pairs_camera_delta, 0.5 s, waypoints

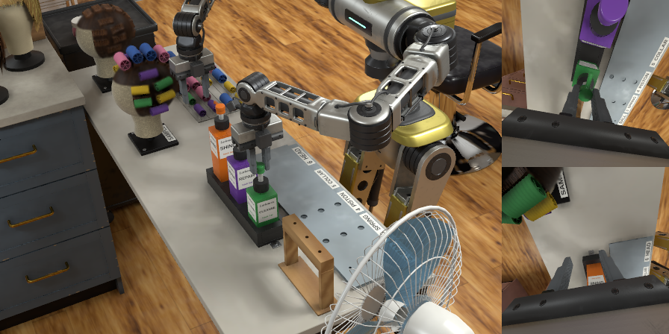R -150 -194 2029, 7 82 57, 88 -32 35, 50. L 21 -2 1763, 7 82 57, 90 -30 32, 23. Base. Camera 1979, -7 -82 -57

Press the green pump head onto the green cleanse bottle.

R: position x=+0 y=+0 z=+0 | L: position x=+3 y=+16 z=+10 rotation rx=-0.1 ry=+0.0 rz=+0.0 grip=-23 | base forward=+0 left=+0 turn_left=+0.0
